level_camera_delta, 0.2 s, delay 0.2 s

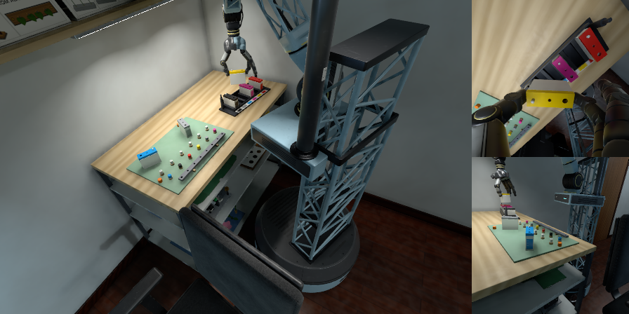R -49 602 1269, 1 99 -14, 100 0 4, 78, tips 0 -52 176, 30 95 176, 0 49 178, -30 95 176. Base. Camera 1606, -7 70 71, 100 9 0

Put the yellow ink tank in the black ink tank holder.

R564508547497565501485t500529495i500501500m500456488r500501500
